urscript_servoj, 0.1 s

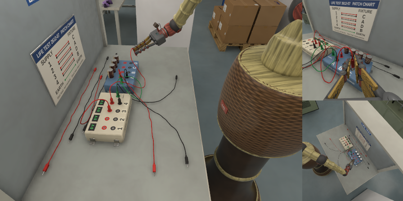R joints 66 52 51 40 80 67 30, 538 -531 172, 87 28 -41, 36 -92 14, 11. Torso joints 407. Base. Camera 553 519 730, -7 -73 -68, -100 9 0
servoj([1.1583, 0.9160, 0.8977, 0.7041, 1.3943, 1.1754, 0.5186])
rq_move(234)
set_torso([0.407])
set_base([0.000, 0.000, 0.0000])

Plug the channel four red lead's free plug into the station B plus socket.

servoj([1.1258, 0.9414, 0.9431, 0.7089, 1.5845, 1.2513, 0.4732])
rq_move(255)
set_base([0.000, 0.000, -0.0001])
